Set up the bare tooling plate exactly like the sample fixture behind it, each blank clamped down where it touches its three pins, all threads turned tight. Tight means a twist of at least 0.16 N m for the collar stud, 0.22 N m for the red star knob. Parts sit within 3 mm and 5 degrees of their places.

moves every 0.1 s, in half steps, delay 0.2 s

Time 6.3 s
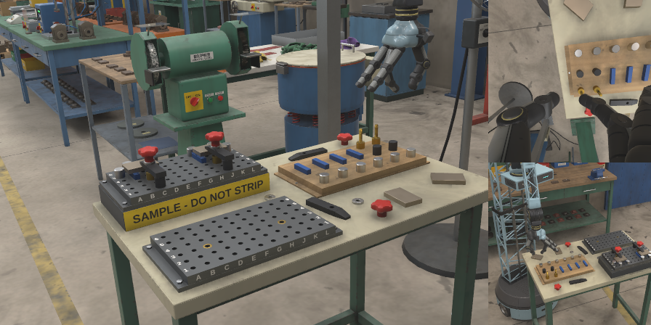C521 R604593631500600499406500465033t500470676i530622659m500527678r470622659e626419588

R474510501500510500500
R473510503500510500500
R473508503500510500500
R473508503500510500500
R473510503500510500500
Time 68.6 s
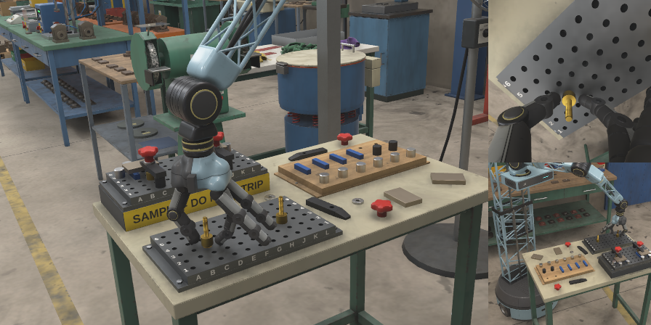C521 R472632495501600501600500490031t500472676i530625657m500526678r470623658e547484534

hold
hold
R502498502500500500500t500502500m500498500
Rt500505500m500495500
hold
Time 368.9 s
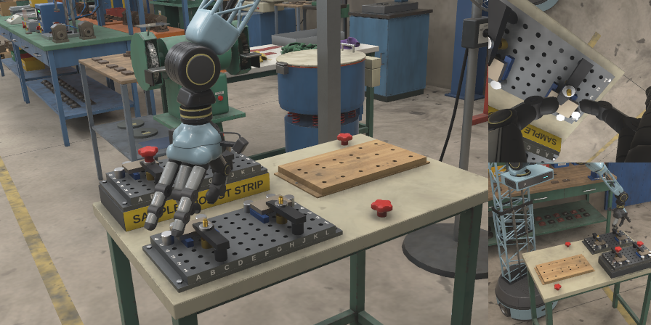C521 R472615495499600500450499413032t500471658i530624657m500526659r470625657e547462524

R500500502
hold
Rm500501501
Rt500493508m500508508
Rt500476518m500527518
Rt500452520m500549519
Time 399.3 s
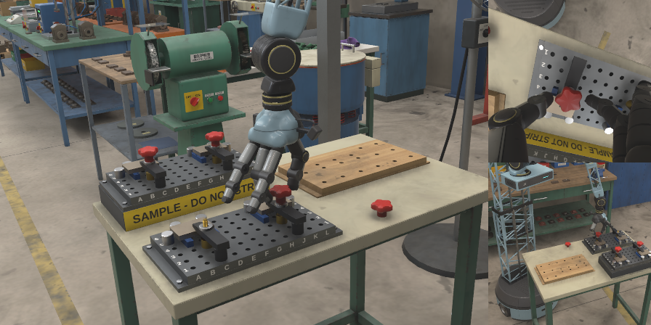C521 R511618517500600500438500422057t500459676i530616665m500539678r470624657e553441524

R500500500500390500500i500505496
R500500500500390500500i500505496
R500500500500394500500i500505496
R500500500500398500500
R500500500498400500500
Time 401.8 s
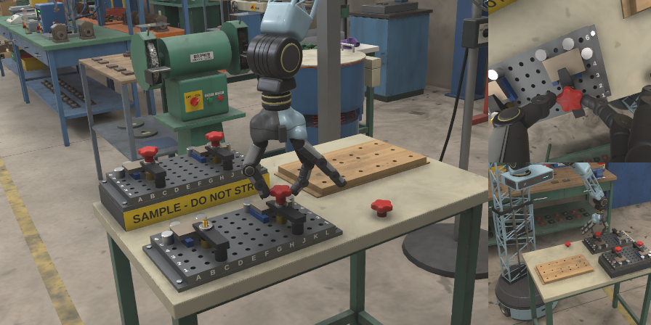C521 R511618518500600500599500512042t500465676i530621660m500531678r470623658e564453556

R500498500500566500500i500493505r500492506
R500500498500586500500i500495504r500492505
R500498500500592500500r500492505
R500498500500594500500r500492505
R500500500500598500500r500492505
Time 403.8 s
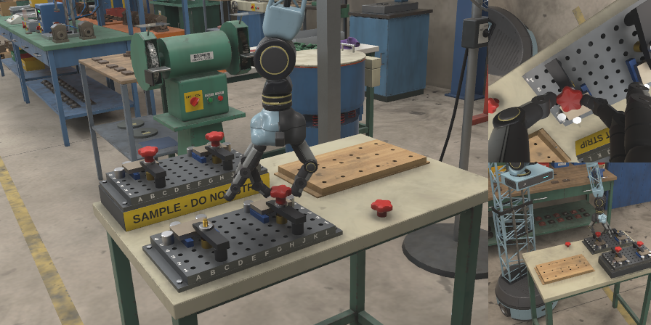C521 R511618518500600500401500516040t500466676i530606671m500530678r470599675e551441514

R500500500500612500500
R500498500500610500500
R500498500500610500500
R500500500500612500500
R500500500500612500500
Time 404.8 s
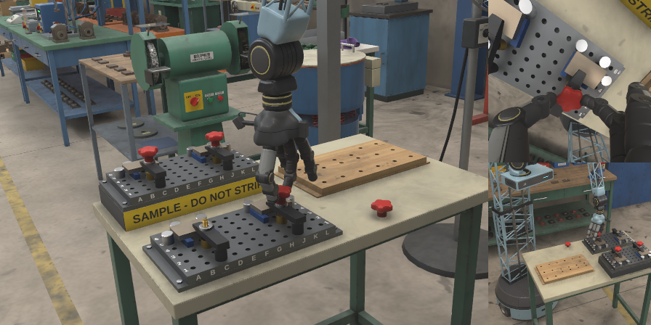C521 R511618518500600500559500581040t500466676i530606671m500530678r470599675e547443490

R500500500500604500500
R502498500500600500500
R502498500500596500500
R502500500500594500500
R502500500500590500500
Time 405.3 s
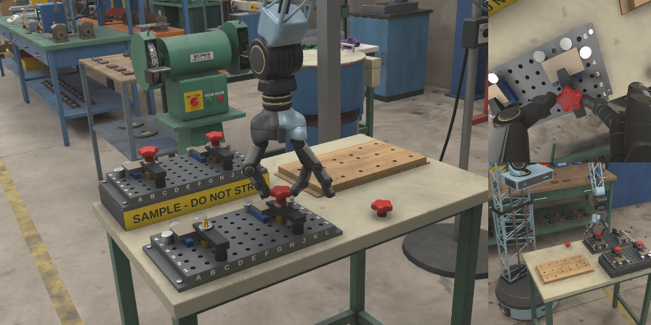C521 R511618518500600500600500498041t500466676i530606671m500530678r470599675e547448475

R502498500500560500500
hold
hold
hold
Rt500507498i500501499m500491498
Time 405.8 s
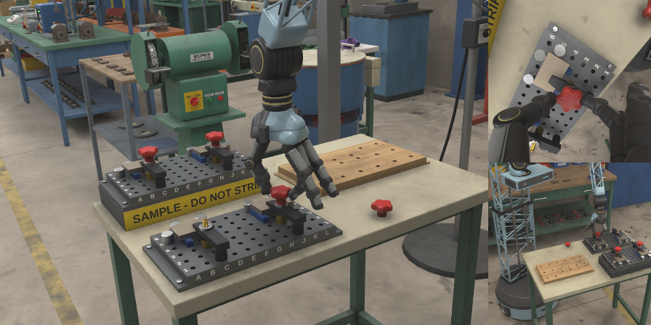C521 R511618518500600500586500448040t500466676i530606671m500530678r470599675e547452467

Rt500501500i500501500m500499500
Rt500499500m500501500
Ri500502499
R500500500t500499500m500501500
Ri500499501m500501500
Rt500496500i500499500m500505500
Rt500493500i500508494m500507500r500513492
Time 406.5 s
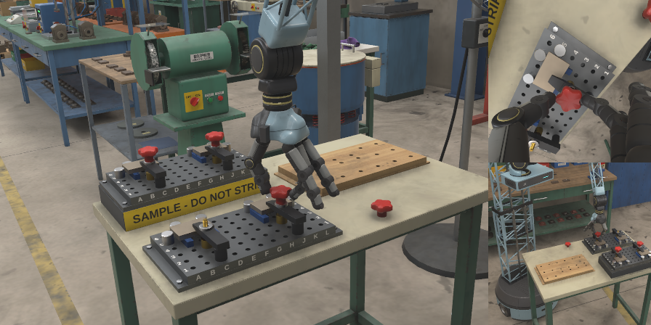C521 R511618518500600500586500449044t500464676i530607671m500531678r470599675e547452467

Ri500508494r500516490
Rt500497500i500517487r500516490
Rr500514489
Rt500501500i500510492r500511491
R500500500500484500500r500508493
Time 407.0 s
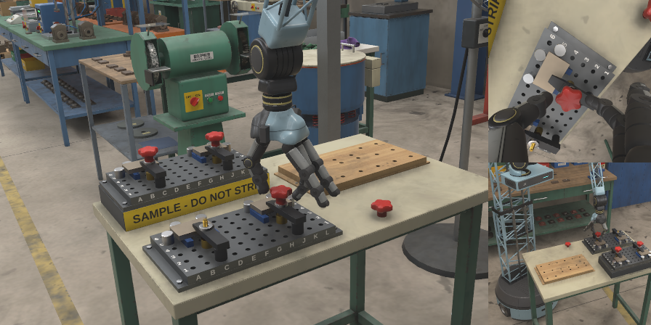C521 R511618518500600500586500449057t500458676i530610669m500538678r470612667e547452467

R500500500502448500500i500506496r500505496
R502500500502420500500r500503498
R500498500500406500500e499482538
R500498500500404500500i500506494
R500500498500402500500
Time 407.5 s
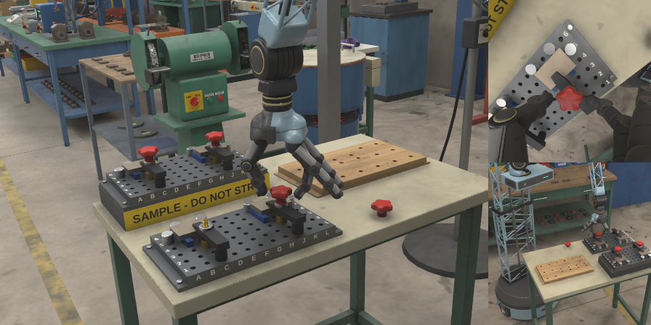C521 R511618518500600501598500479057t500459676i530618663m500539678r470624657e547450471

R502500502500402500500
R502498502500398498500
R500500500500394498500
R498500498500390500500
R500498502500390500500
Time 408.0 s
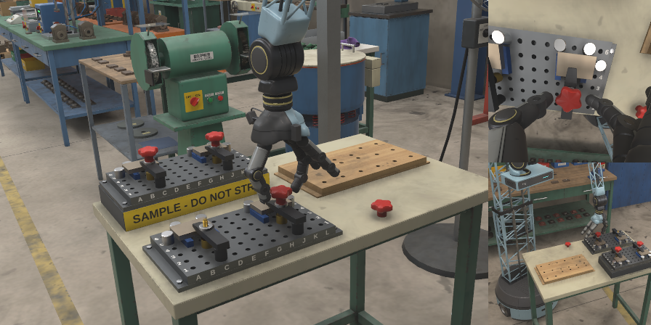C521 R511618518500600500577500564057t500459676i530624657m500539678r470625657e547445484

R502498502498390500500
R502500500498390500500
R500500500500390500500
R500500500500390500500
R500498498500390500500
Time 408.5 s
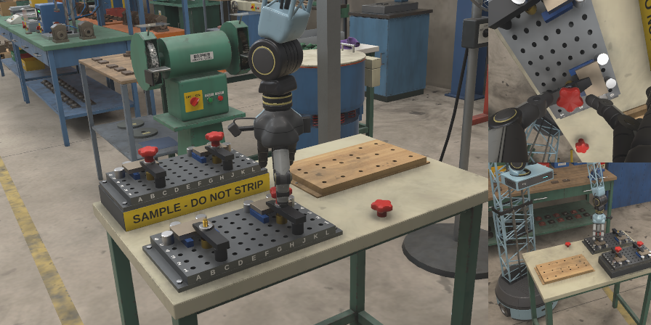C521 R511618518500600500486500599057t500459676i530624657m500539678r470625657e548442498

R500498500500390500500
R500500502500390498500
R502500500500390498500
R502500500500390500500
R500498502498390500500
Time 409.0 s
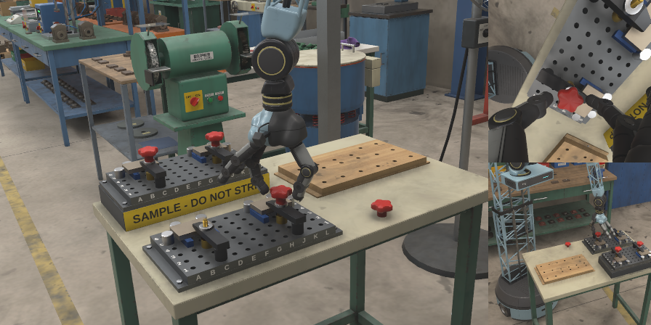C521 R511618518500600501409500540057t500459676i530624657m500539678r470625657e550441509

R500500502498390500500
R500500500500390500500
R502500500500390500500
R500500498500390500500
R500500502500390500500
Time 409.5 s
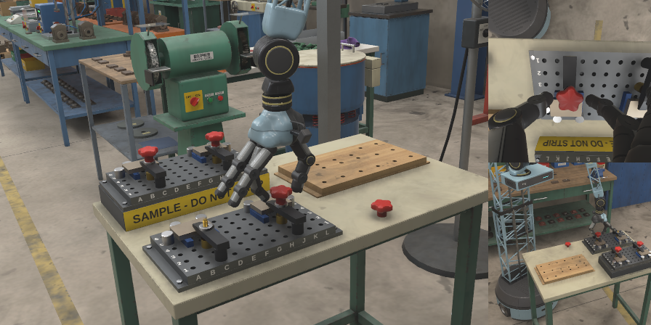C521 R511618518500600500412500452057t500459676i530624657m500539678r470625657e552441521

R500500500500390500500
R502500500500390500500
R502500500500390500500
R500500502500394500500
R500500500500398500500
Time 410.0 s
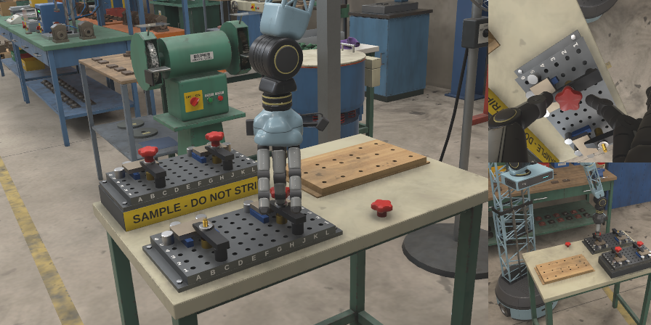C521 R511618517500600500505500400057t500459676i530624657m500539678r470625657e556444534

R500500500500400500500
R500500500500402500500
R500500500500404500500
R500500500500406500500
R500500498500408500500
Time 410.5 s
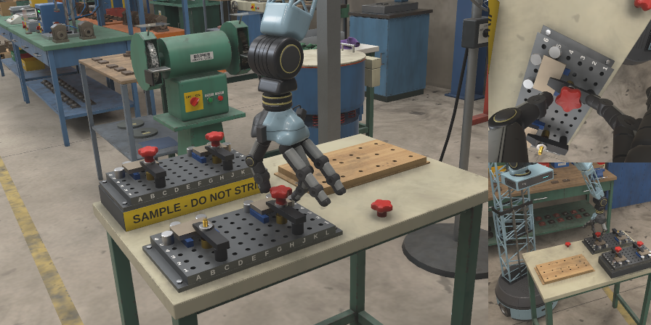C521 R511618518500600500584500446057t500459676i530624657m500539678r470625657e560449548

R500500500500432500500
R502500500500468500500
R500500500498492500500
hold
hold
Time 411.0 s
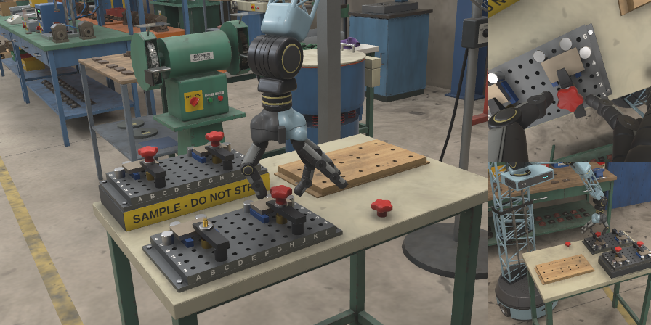C521 R511618518500600501600500509057t500459676i530624657m500539678r470625657e563453556

hold
hold
R502500502t500502500m500499500
Rt500505500m500495500
Rt500509500m500492500
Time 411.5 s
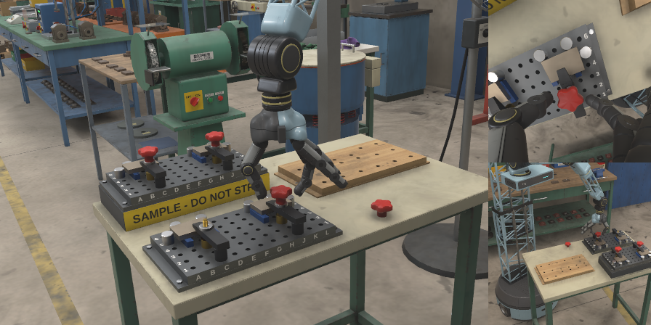C521 R511618518500600500600500509057t500459676i530624657m500539678r470625657e563453556

Rt500511500m500489500
Rt500508499i500499501m500489498r500499501
Rt500517495i500497503m500474491r500496504
Rt500528489i500494505m500458481r500492507
Rt500531487i500492506m500454478r500491507
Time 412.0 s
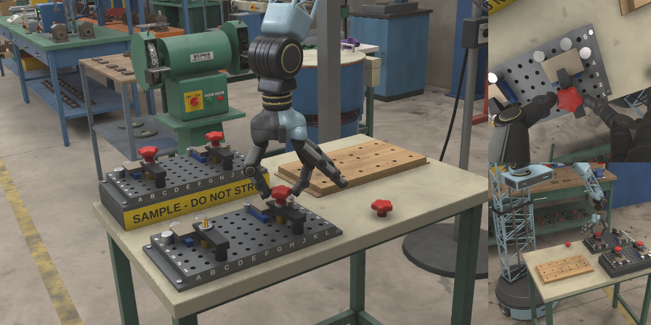C521 R511618518500600500600500509042t500466676i530624657m500532678r470625657e564453557

R500498500500506500500t500532487i500492506m500453477r500492507
R500498500500536500500i500492506r500492506
R500498500500570500500i500492505r500492505
R500498500502588500500i500492505r500492505
R500498500502592500500i500492505r500493504
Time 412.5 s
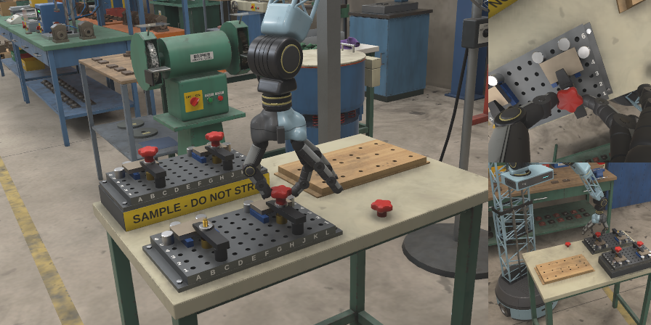C521 R511618518500600500600500499039t500468675i530615664m500531677r470614666e563453555

R500498500500594500500i500494504r500492504
R500498500500598500500i500494504r500493504
R500498500500600500500i500493504r500493504
R500498500502602500500i500493504r500494503
R500498500502604500500i500493504r500496502
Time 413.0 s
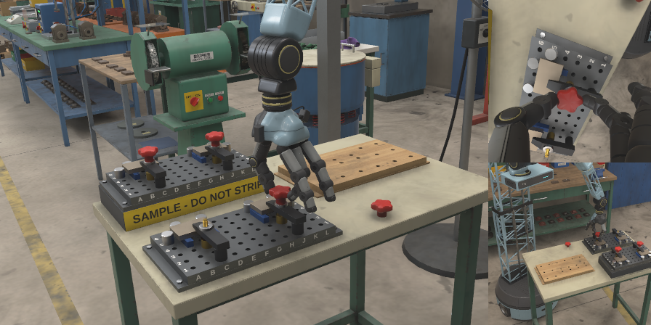C521 R511619518500600500566500425039t500469675i530604671m500531677r470602673e559447544

R500498502500608500500
R500498502500610500500i500496502r500498501
R500498502502612500500
R500498500502612500500
R500498500500612500500
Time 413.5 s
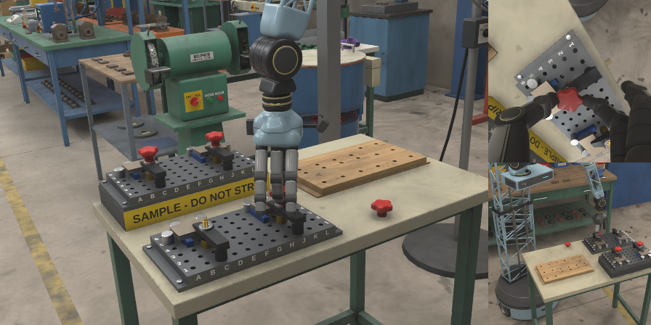C521 R511619518500600499485499401039t500469675i530596676m500531677r470597676e555443531

R500498502500610500500
R502498502500610500500
R502498500500612500500
R502498500500612498500
R502498502500612498500
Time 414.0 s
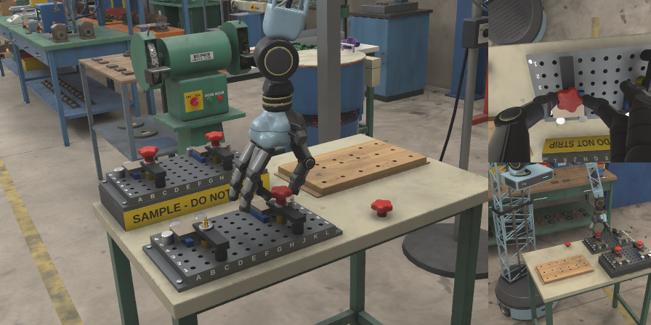C521 R511619518500600500404500471039t500469675i530595676m500531677r470595676e552441518

R502498500500610500500
R502498500500610500500
R502498500500610500500
R502498500500612498500
R502498500500612500500
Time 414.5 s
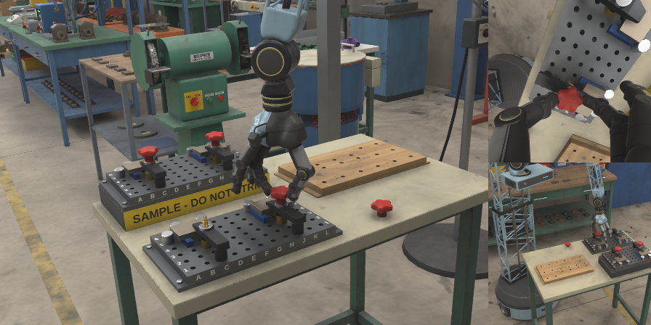C521 R511619518500600500425500566039t500469675i530595676m500531677r470595676e549441507

R502498500500612500500
R502498500500610500500
R502498498500610500500
R502498498500612500500
R502498498500612500500
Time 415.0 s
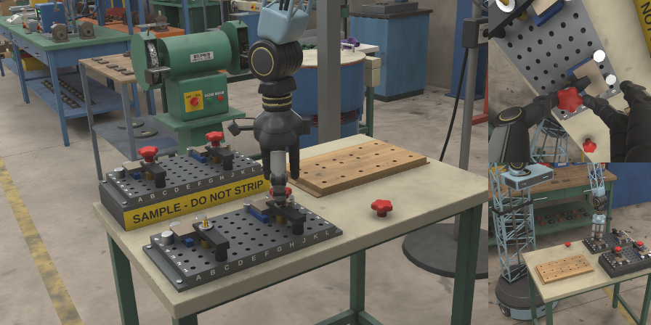C521 R511619518500600500518500598039t500469675i530595676m500531677r470595676e548443494

R502498498500608500500
R502498498500604500500
R502498498500600502500
R500498498500600502500
R500498498500598500500
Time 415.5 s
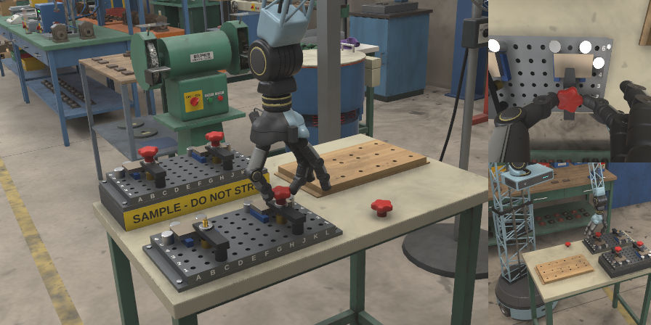C521 R511619518501600500592499539039t500469675i530595676m500531677r470595676e547447479

R500498498500596500500
R500498498500590502500
R500498500500562502500
hold
hold
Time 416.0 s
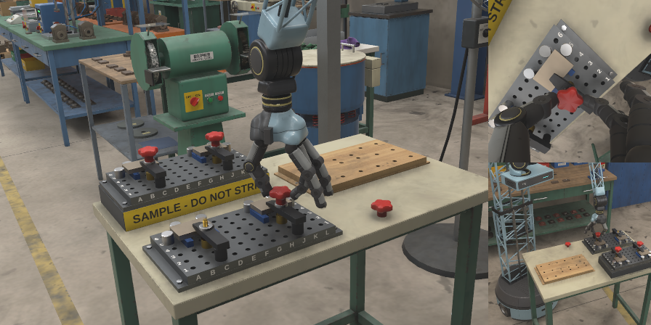C521 R511619518500600500590500455039t500469675i530595676m500531677r470595676e547452468

hold
Rt500518495m500472491
Rt500502500m500497500
Rt500499500m500500501
Rm500501500
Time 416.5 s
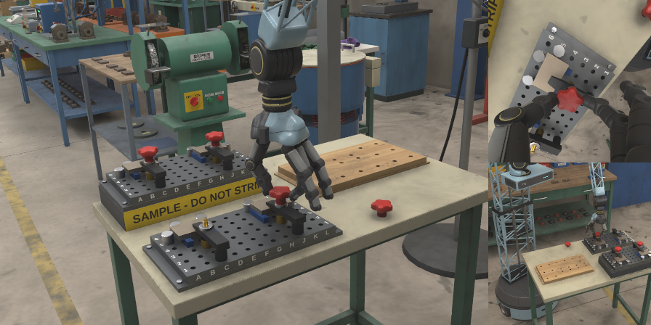C521 R511619518500600500585500447039t500469675i530595676m500531677r470595676e547453467

Rt500500499
R502500500t500500499m500500499
Rt500496499m500503499
Rt500492500i500515492m500507500r500514492
Rt500491500i500517491m500507500r500517491
Rt500494501i500517490m500504501r500517490
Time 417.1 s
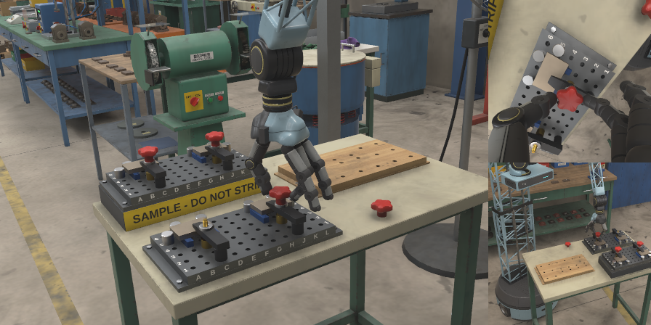C521 R511619518500600500584500446045t500465675i530595676m500534678r470595676e547452467

Rt500498500i500516489m500501500r500515489
Ri500514489r500512490
R502486500500498500500r500513489
R506458501500492500500i500506495
R516440504500474500500r500507494
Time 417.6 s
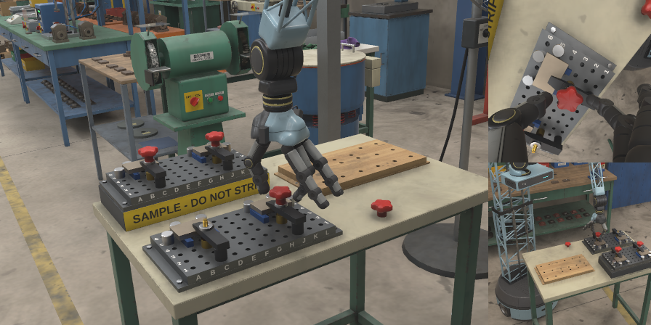C521 R511619518500600500584500446058t500458675i530618662m500540678r470614666e547452467

R529446508500448500500
R541464511500428498500r500504496
R543478514500422498500r500502498e514450548
R543488512500420500500e511458556
R547492510500418500500r500503497e512460566
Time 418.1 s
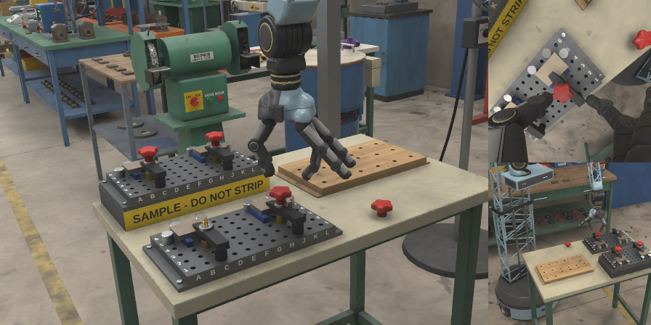C521 R517608519500600500597500477058t500459675i530625657m500540678r470624658e551439472

R549494512500416498500r500503497e512462576
R547496514500416498500e516466583
R547502514500416498500
R547510512500416500500
R547518512498418500500
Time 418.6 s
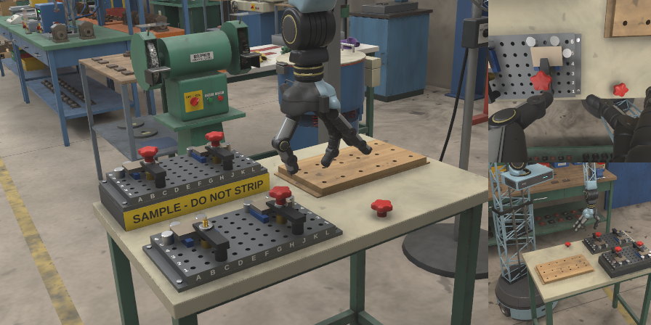C521 R528606522500600501587500550058t500459675i530624657m500540678r470623659e554428490

R547522514498418498500
R547524512500416498500
R547524510500416500500
R547526510500418500500
R549526514498418500500
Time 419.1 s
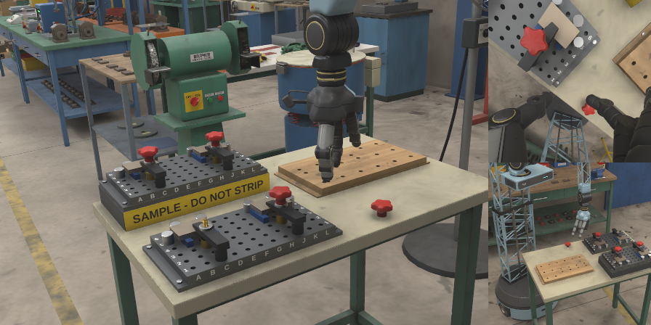C521 R540610525500600501528499596058t500459675i530624657m500540678r470623659e557427513

R549528512498418500500
R547528512500418500500
R547528512500416500500
R547530510500416498500
R549532512500418498500
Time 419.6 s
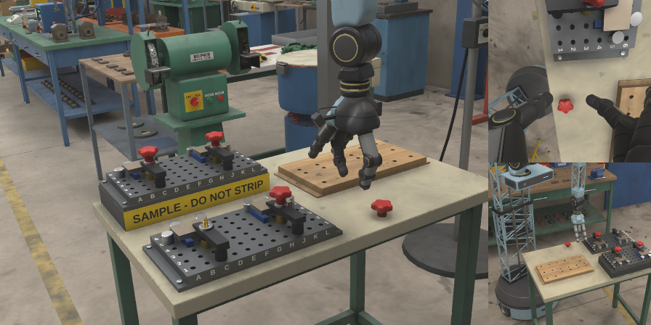C521 R553617528500600500453500588058t500459675i530624657m500540678r470623659e559432529

R547534512500418500500
R545534512500422500500
R539532511500434500500
R530528506500450500500
R516518504500472500500
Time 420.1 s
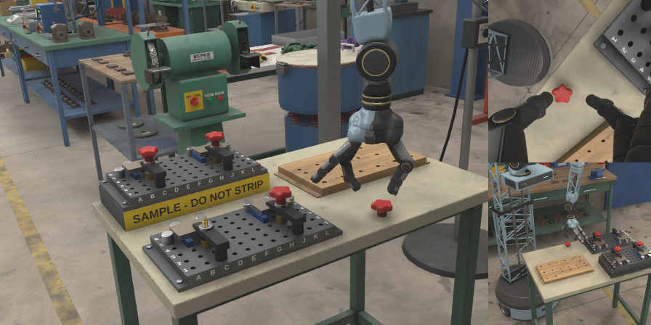C521 R565625531500600500405500532058t500459675i530624657m500540678r470623659e556441533

R508508503502488500500
hold
hold
R500500500
hold
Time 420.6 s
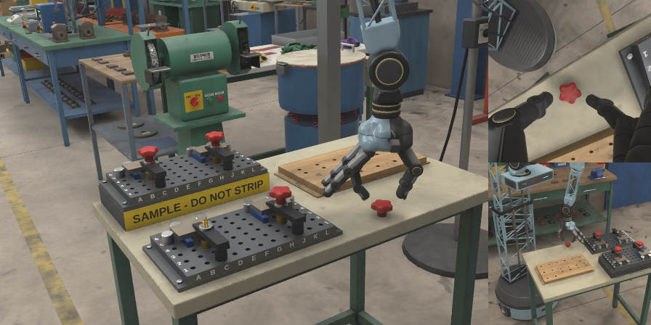C521 R569630532500600500400500507058t500459675i530624657m500540678r470623659e554446532

R500508502
R499524504
R501536504500498500500
R502534502
R500524500
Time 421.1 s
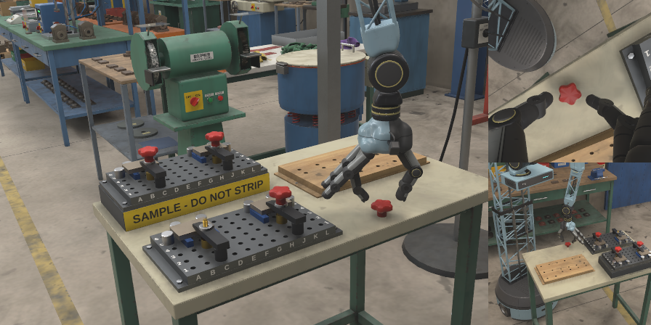C521 R569632533500600500400500507058t500459675i530624657m500540678r470623659e553448532

R500512500500500500500
hold
hold
hold
Rt500502500m500498500r500502498
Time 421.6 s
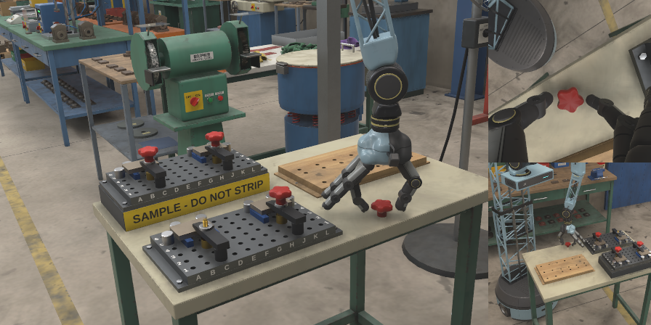C521 R569637533500600500400500506058t500459675i530624657m500540678r470623659e552454533

Rt500505500m500494500
Rt500509500m500491500
Rt500501500m500498500
Rt500505500i500497503m500493499r500501499
Rt500501500i500500499m500499500r500503497
Rt500504500m500496500
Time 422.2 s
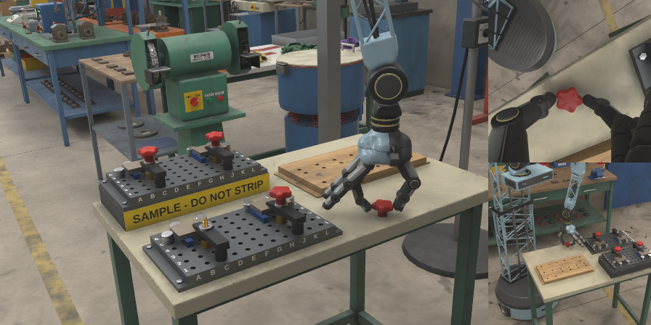C521 R569637533500600500400500506047t500464675i530624657m500534678r470622660e552454533

Rt500501500i500501499m500498500
Rt500505499i500501499m500491498r500501499
Rt500509498i500498502m500485496r500497502
R500496500t500511498i500493505m500483495r500494505
R500482500t500512497i500492506m500483495r500493505
R494464497500494500500i500492506m500483495r500495504
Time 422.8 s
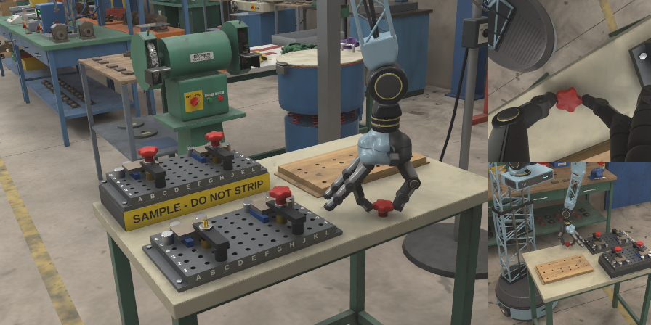C521 R569637533500600500400500506042t500465675i530620661m500530678r470619662e552454533

R479446491500478500500r500496503
R460428485500458500500i500499500r500494504
R441408476500440500500r500497502
R429404471500426498500
R423418470500420498500i500503498r500499501
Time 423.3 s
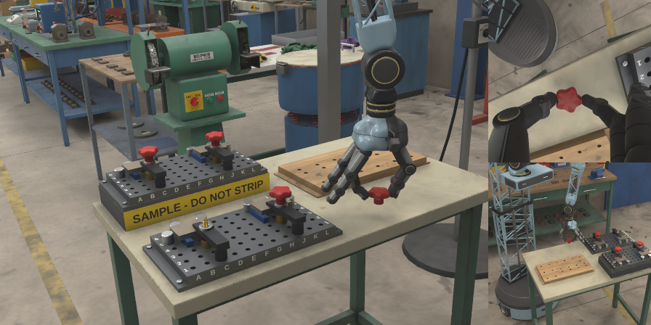C521 R564627531499600500400499491041t500466675i530608671m500530678r470610669e554442529

R419438470500416498500
R417456471500414500500
R415466469498412500500r500500499
R414472467498412500500
R413476469500412500500r500500499
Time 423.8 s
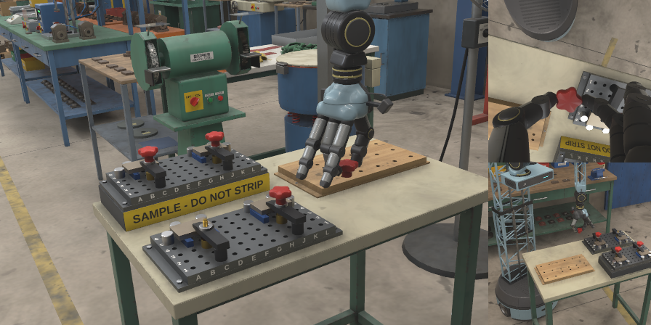C521 R547608524500600501426500432041t500466675i530604673m500530678r470607671e562424522

R414484467500412500500r500494503
R414490465500412500500r500492505
R415496467498412500500r500492505
R415500469498412502500
R417502469498414502500
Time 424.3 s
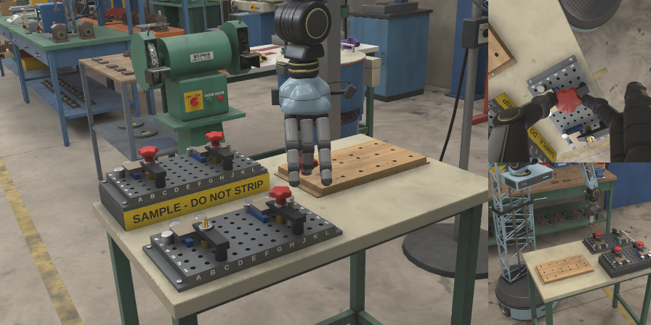C521 R522602515501600501507501400041t500466675i530604673m500530678r470602673e564427535

R419504468500414502500r500500499
R419510468500416502500
R419514468500416502500
R421518470498418500500r500497501
R423520470500418502500
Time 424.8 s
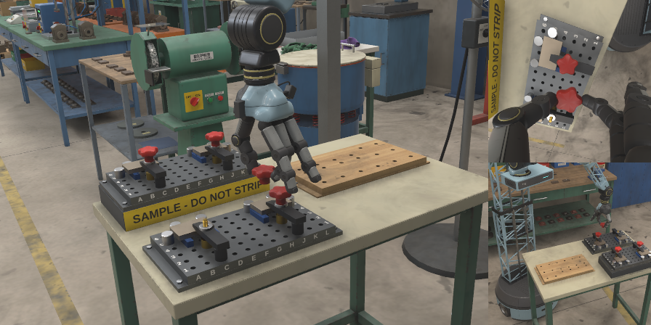C521 R503602507501600500571500429041t500466675i530604673m500530678r470597676e561443545

R425522470500420502500
R427522469500422502500
R433524473500430502500
R444528479500442502500
R464524485500460502500
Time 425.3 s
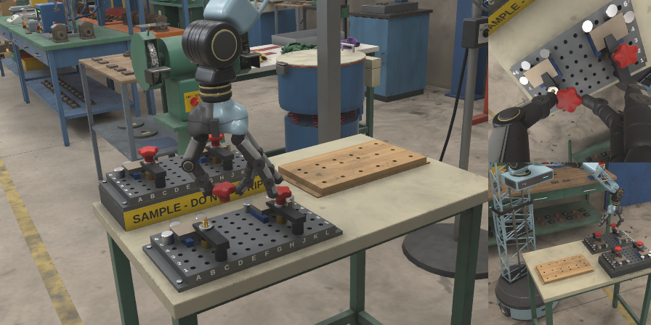C521 R481608499501600500600499503041t500466675i530605673m500530678r470595676e554463545

R483514492499480504500
R494504497499494504500
R500500500500498502500
hold
hold
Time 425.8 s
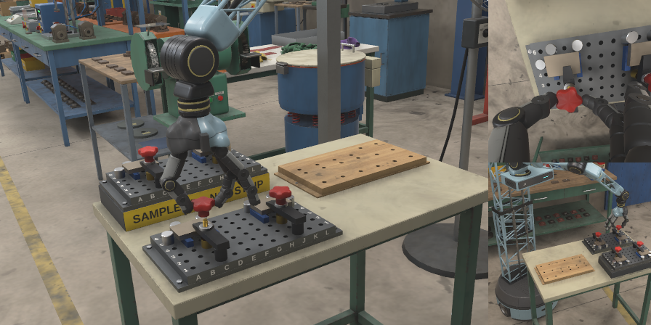C521 R472613495500600500594500534041t500466675i530605673m500530678r470595676e551473542

hold
R502506500
R504516501
R504522501e498518502
R502522500e498520502
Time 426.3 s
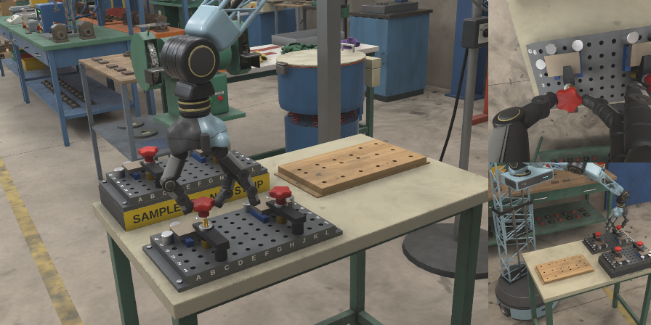C521 R472613495500600500594500534041t500466675i530605672m500530678r470595676e551473542

Re498512500
R500504500
hold
hold
R502500498500538500500e487468462
